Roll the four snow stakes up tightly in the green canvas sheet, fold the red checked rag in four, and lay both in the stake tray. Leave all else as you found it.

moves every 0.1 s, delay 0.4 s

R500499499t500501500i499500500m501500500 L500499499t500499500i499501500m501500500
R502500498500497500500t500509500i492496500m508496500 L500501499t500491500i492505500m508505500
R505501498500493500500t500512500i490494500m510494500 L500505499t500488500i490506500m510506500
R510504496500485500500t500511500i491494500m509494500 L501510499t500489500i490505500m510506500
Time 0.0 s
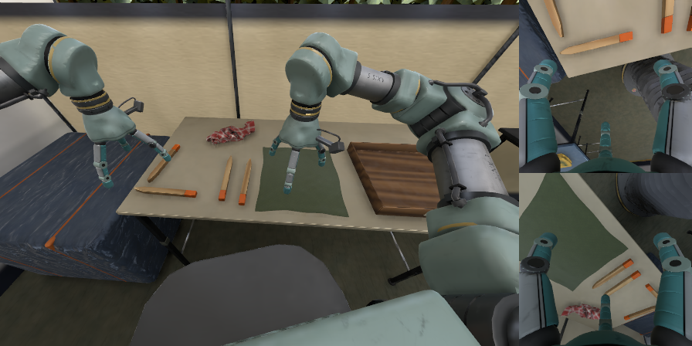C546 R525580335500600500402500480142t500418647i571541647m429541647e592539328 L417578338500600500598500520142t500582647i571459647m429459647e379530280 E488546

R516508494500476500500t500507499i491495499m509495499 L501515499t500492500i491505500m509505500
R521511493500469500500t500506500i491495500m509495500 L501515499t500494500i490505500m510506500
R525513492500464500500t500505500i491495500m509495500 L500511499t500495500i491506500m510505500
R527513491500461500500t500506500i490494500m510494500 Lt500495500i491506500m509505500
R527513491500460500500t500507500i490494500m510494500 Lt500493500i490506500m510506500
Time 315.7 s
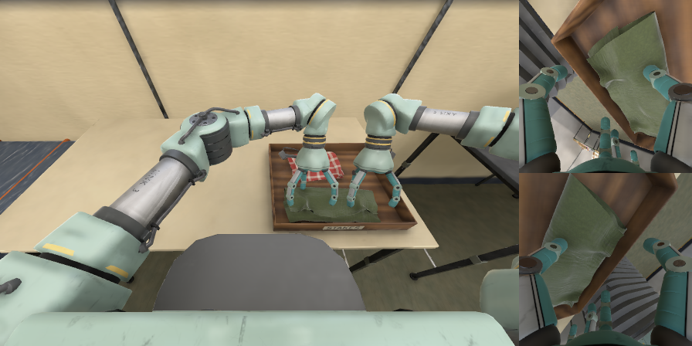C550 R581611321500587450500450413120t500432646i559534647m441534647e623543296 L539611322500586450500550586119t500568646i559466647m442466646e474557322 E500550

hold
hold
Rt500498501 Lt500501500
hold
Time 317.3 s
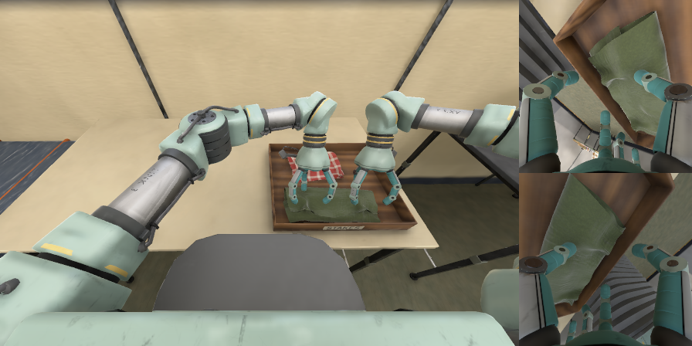C550 R581608321499587452500452413084t500446647i541524647m459524647e624541295 L538608322500587451500549587082t500554646i541476647m461477646e473555323 E500550

R500500494511500499500t500513500i496498500m505498500 L499500492511500500500t500488500i495503500m503502500
R500500493511500500500t500502499i497498499 L500500492511500499500t500499500i496502499m503502499
R501500494511500500500t500504498i492495498m508495498 L500500491511500499500t500497499i491506497m509505498
R500501494510500500500t500502500i499499500m501499500 L500500491511500499500t500499500i499501500m500500501
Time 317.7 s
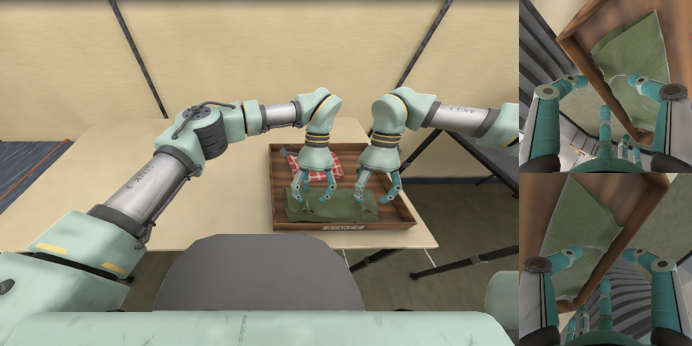C550 R581607320499591458500458409061t500455647i530517647m469517647e626541292 L538607321500590457500543590059t500543647i531482647m471483647e471554324 E500550

R500501494510500500500t500507499i496498499m504497498 L499501491510500500500t500494499i497502499m503502499
R500501494510500500500t500510498i492496497m508495497 L499501492510500500500t500500501i503498501m497498501
R500501494510500500500t500499500i502501500m498501500 L499501492510500500500t500498501
R501501493511500500500t500498501i505503502m495503502 L499501492511500500500m497498501
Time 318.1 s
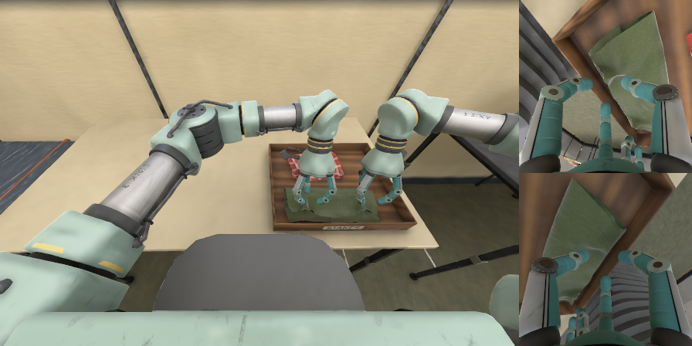C550 R582607319500595469500469405043t500466646i524513646m476514646e631542286 L539608319500595469500531595041t500534646i523487645m477487645e469553324 E500550

R500502493510500500500 L499501492511500500500t500498500
R500502494510500500500 L499502492510500500500
R499504495508500500500 L499505493508500500500
R500507497 L499508495506500500500
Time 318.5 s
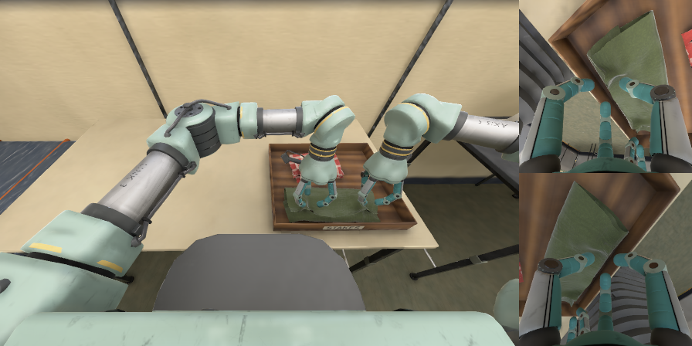C550 R582608318500598478500478402032t500473645i520511644m480511644e633542283 L539608317500597478500522597043t500532647i524486646m476486646e468553324 E500550

R500510497503500500500 L499510496
R499512498 L499512498
R499513498 L499513499
R499514499 L499514499
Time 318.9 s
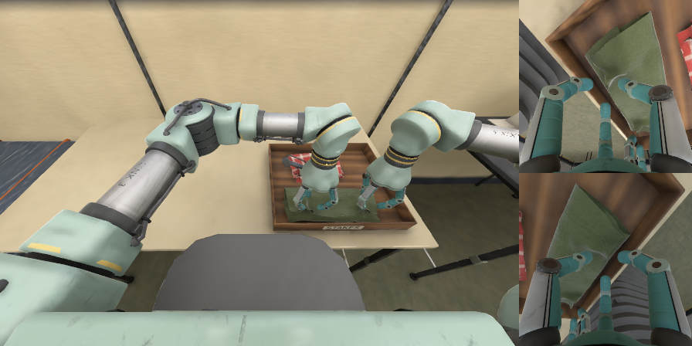C550 R582609316500599489500489401044t500470646i526515647m475515647e636544278 L539610315500599489500511599043t500530647i525485646m474485647e468552325 E500550

R499514499 L499514499
R499513499 L499514499
R499511499 L499512499
R499508499 L499509499
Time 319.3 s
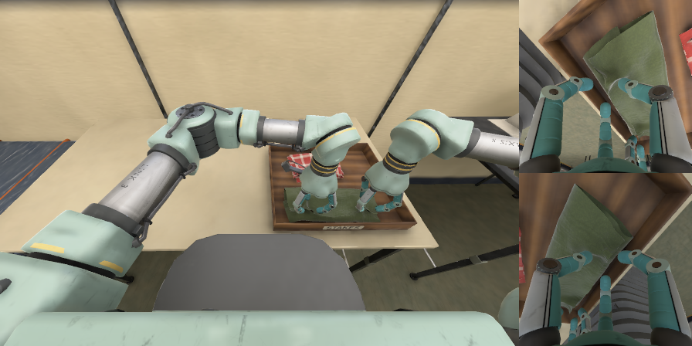C550 R582613316500600490500490400044t500470646i526515647m474515647e636545278 L539613315500600491500509600043t500530647i525485646m474485647e468554324 E500550

R499505499
hold
hold
hold
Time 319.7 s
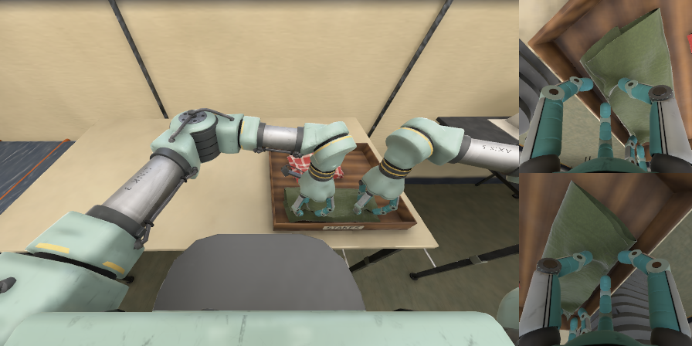C550 R582618316500600490500490400044t500470646i526515647m474515647e636548278 L539618315500600491500509600043t500530647i525485646m474485647e468557324 E500550

hold
hold
hold
Rt500504500i495497500m504498500 Lt500494500i496502500m504503500
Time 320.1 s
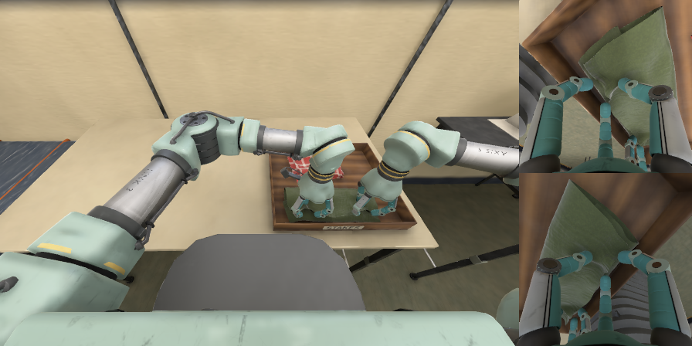C550 R582619316500600490500490400044t500470646i526515647m474515647e636548278 L539619315500600491500509600043t500530647i525485646m474485647e468558324 E500550

R499499500
Rt500504500i495497500m504497500 L499499500t500494500m505503500
Rt500504500i495497500m504497500 Lt500494500i496502500m505503500
Rt500504500i495497500m504497500 Lt500494500i496502500m505502500
Rt500504500i495497500m505498500 Lt500494500m505503500
Rt500504501i495497500m505497500 Lt500494500i496502501m505503500
Rt500504500i495497499m505497499 Lt500494500m505503500
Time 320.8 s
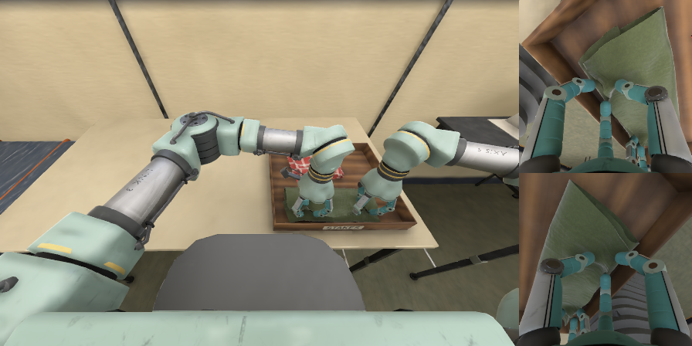C550 R582619316500600490500490400035t500473646i521512647m478513647e636548278 L539619315500600491500509600034t500524647i522487646m478488647e468558324 E500550

Rt500505500i494497500m505497500 Lt500494500i496503500m505503500
Rt500506500i495497500m505497500 Lt500494499i495503499m505503499
Rt500505500i495497500m504497500 Lt500494499i495503499m506503499
Rt500506500i494497500m505497500 Lt500495500i495503500m505503500
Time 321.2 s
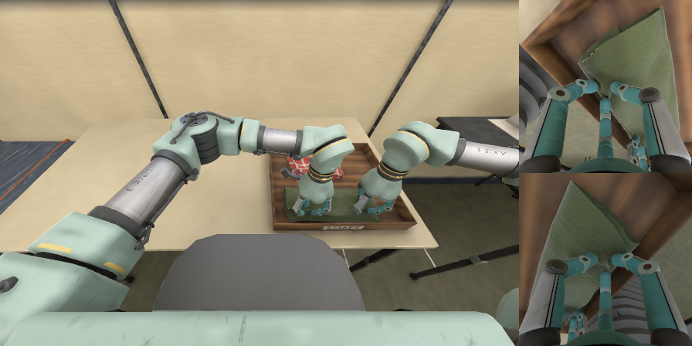C550 R582619316500600490500490400024t500478647i516509647m482510647e636548278 L539619315500600491500509600022t500517647i518489647m483490647e468558324 E500550

Rt500506500i494497500m505497500 Lt500496500m504503500
Rt500506499i494497499m505497499 Lt500495500i496503500m505503500
Rt500506499i494496499m506497499 Lt500494499i494503499m506504499
Rt500506499i494496498m506497499 Lt500493499i494504499m507504498
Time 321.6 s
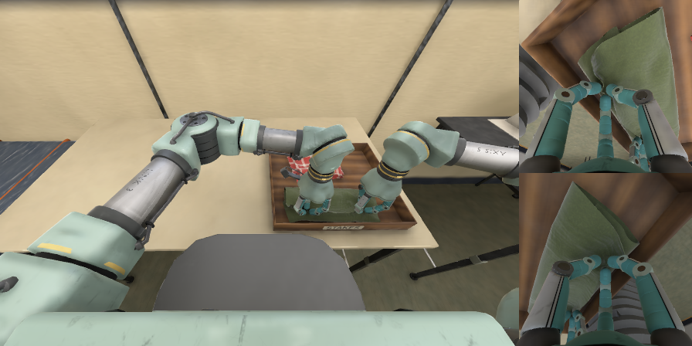C550 R582619316500600490500490400010t500485647i509505647m488507647e636548278 L539619315500600491500509600007t500508646i512493646m490494647e468558324 E500550

Rt500507499i494496498m507496499 Lt500498499i493504499m504502498
Rt500506497i492495495m507496496 Lt500493497i492505496m509506495
Rt500510495i486491492m513492492 Lt500488494i486508492m515509492
Rt500515492i480488487m519489488 Lt500485492i482511488m519511488
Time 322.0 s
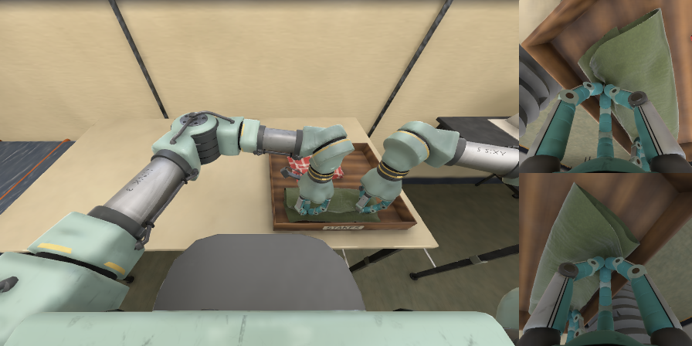C550 R582619316500600490500490400003t500489647i506504648m491505648e636548278 L539619315500600491500509600004t500506648i511493648m491495649e468558324 E500550

Lt500486492
hold
R499499500 L499499499
L499499500
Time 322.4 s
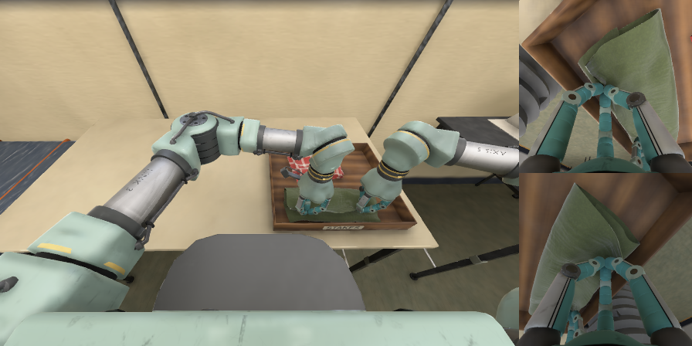C550 R582619316500600490500490400001t500490648i505503649m492505649e636548278 L539619315500600491500509600000t500504648i508494648m494496648e468558324 E500550

R499499501
L499500501
hold
R499499500
L499499500
R499499501 L499499500
